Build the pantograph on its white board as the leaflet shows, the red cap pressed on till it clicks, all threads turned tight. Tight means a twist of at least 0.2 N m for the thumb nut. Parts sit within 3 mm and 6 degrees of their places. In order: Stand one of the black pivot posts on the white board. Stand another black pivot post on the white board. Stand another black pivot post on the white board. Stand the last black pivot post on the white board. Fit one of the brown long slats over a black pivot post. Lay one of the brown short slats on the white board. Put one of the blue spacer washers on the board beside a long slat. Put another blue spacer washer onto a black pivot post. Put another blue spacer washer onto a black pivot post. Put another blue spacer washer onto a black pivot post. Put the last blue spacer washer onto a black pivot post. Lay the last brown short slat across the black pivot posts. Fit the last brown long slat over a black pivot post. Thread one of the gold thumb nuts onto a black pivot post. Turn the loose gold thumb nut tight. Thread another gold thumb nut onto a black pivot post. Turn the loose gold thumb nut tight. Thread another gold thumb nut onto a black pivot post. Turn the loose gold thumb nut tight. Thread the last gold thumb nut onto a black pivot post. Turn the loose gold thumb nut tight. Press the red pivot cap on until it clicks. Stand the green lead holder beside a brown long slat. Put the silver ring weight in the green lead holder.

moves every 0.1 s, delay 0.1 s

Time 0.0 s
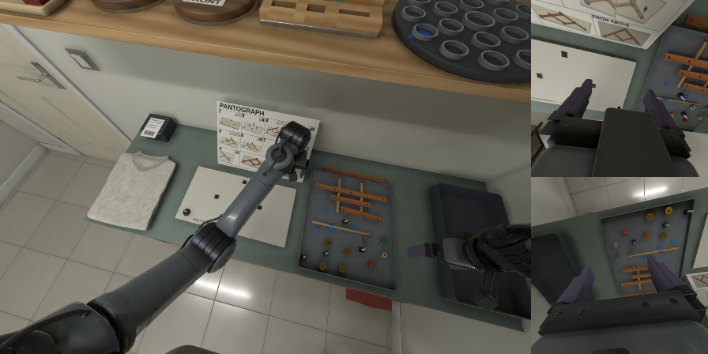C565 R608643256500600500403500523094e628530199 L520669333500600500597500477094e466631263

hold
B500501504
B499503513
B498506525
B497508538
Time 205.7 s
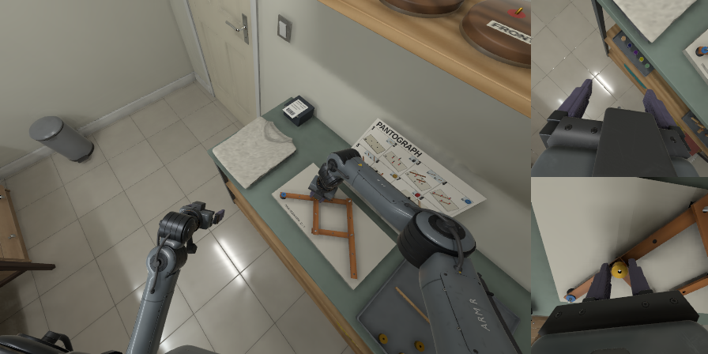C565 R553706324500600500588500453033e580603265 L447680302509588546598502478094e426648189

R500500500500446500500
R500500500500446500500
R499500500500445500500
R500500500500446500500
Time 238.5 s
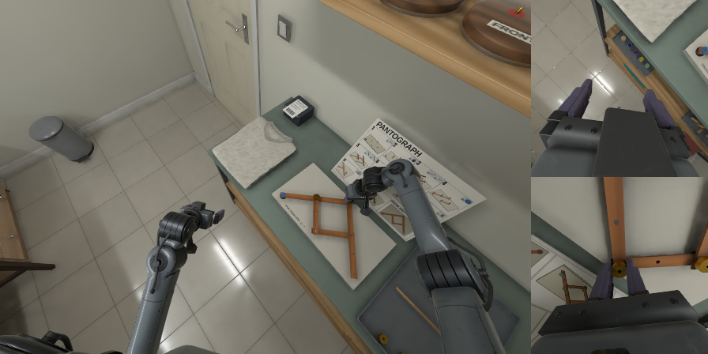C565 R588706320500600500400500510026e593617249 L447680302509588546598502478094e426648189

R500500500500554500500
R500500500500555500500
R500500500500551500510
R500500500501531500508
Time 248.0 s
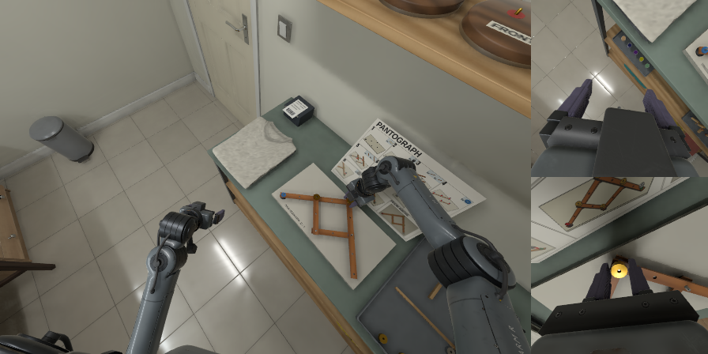C565 R588706319500600500548500413033e596608253 L447680302509588546598502478094e426648189

R500500500500445500500
R500500500500445500500
R500500500500446500500
R500499500500446500500
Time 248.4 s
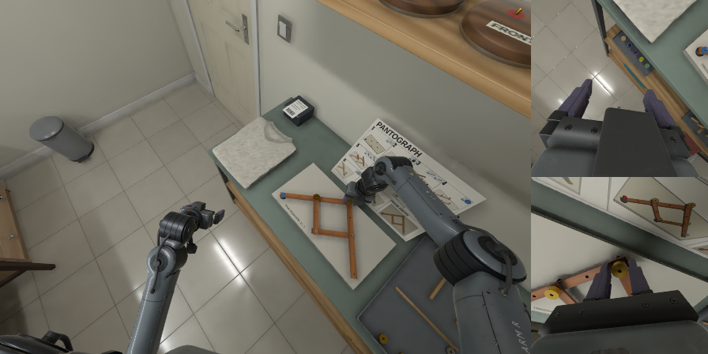C565 R588706320500600500598500478033e597604255 L447680302509588546598502478094e426648189

R500500500500446500500
R500500500500446500500
R500500500500445500500
R500500500500445500500
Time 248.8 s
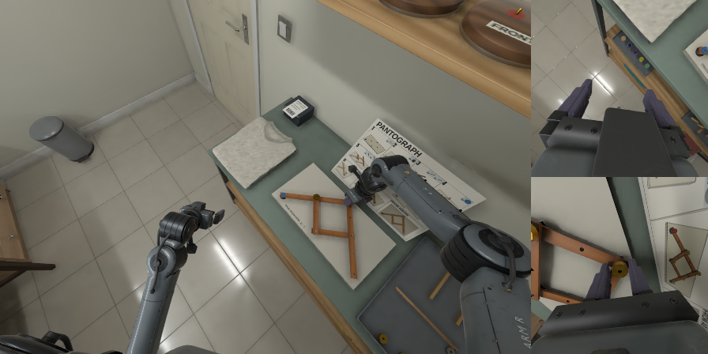C565 R588706319500600500582500557033e597600257 L447680302509588546598502478094e426648189

R500500500500450500500
R500499500500469500500
R500500500
hold
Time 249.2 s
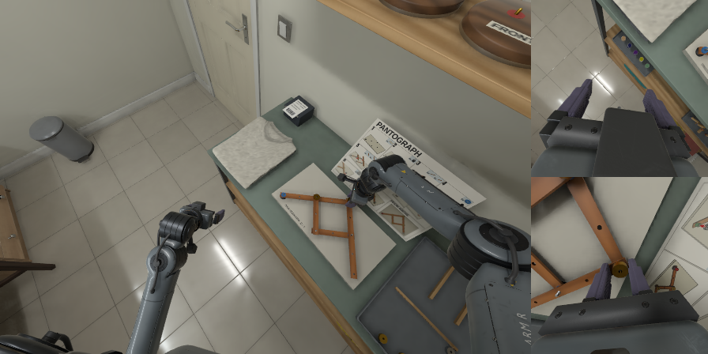C565 R588706319500600500536500593033e598596259 L447680302509588546598502478094e426648189

R500500500500500501467
hold
hold
hold
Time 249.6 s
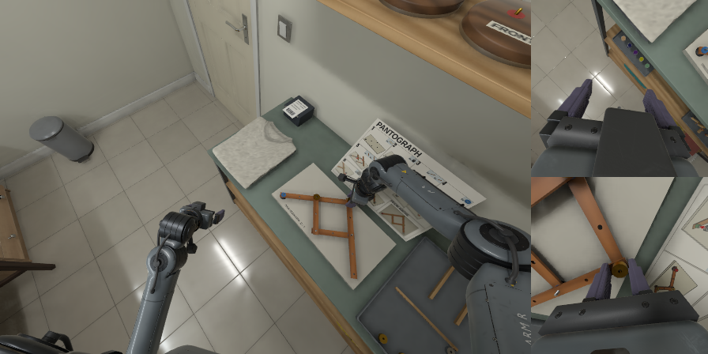C565 R588706320500600500536500593028e598596259 L447680302509588546598502478094e426648189

hold
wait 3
R500501500500523500500
R500501500500547500500
R500500500500554500500
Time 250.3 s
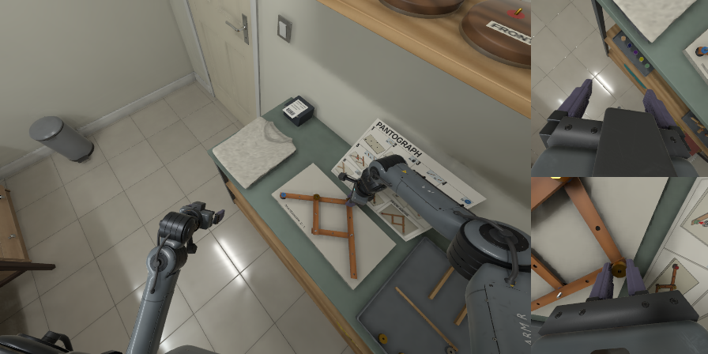C565 R588706320500600500549500587026e598597258 L447680302509588546598502478094e426648189

R500500500500555500500
R500501500500555500500
R500501499500554500500
R500501499500554500500
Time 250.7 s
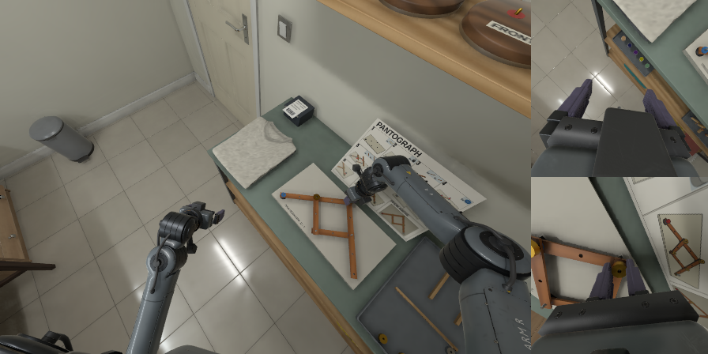C565 R588706320500600500597500522026e598601256 L447680302509588546598502478094e426648189

R500501499500555500500
R500500499500555500500
R500500499499554500500
R500501499499554501500
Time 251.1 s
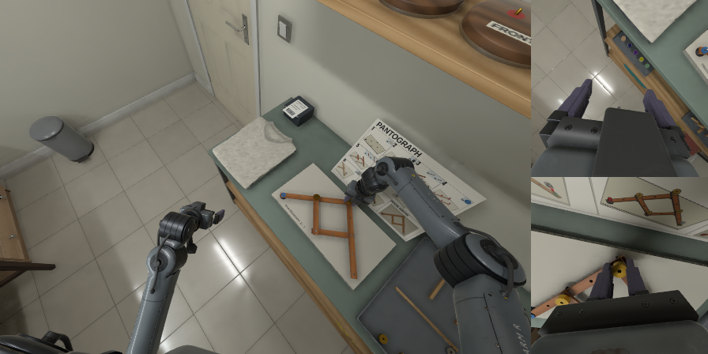C565 R588706320500600501582500443026e598606253 L447680302509588546598502478094e426648189

R500501499500555500500
R500500499500555500500
R500500499499554500500
R500501499499554501500
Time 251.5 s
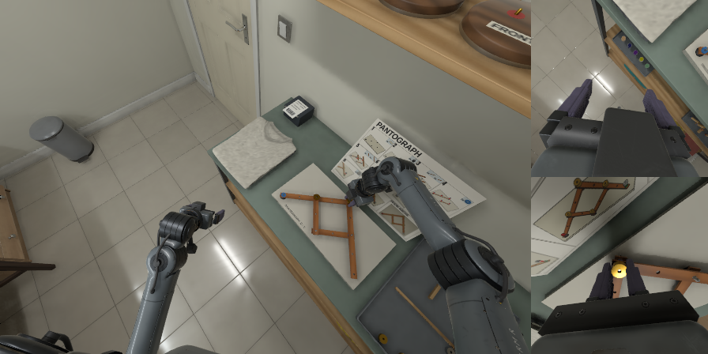C565 R588706320500600501512501401026e597610252 L447680302509588546598502478094e426648189

R500501499500554501500
R500500499500554500500
R500500499499555500500
R499501500499555500500
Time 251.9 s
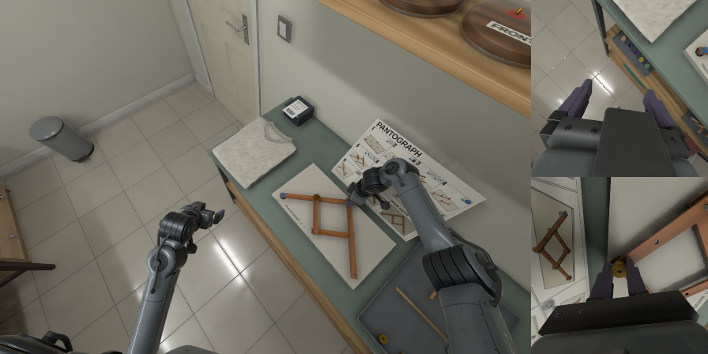C565 R588706320500600501435501424026e595614250 L447680302509588546598502478094e426648189

R499501500500554500500
R500500499500554501500
R500500500500555501500
R500501500500555500500
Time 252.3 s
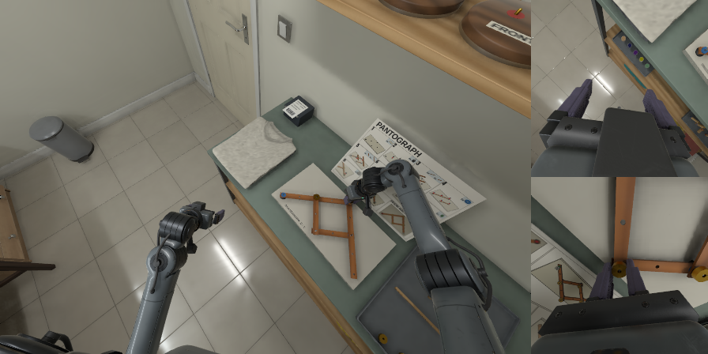C565 R588706320500600500400500497026e593617249 L447680302509588546598502478094e426648189

R500501500500554500500
R500500500501554500500
R500500500501551500510e498507496
R500501500500532500508
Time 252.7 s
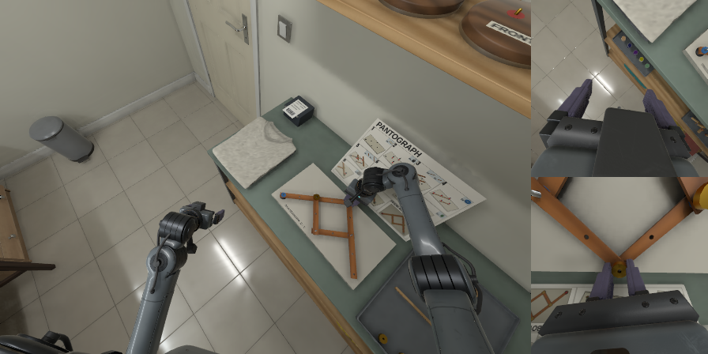C565 R588706319500600500431500572026e590621247 L447680302509588546598502478094e426648189

hold
hold
hold
R500500500
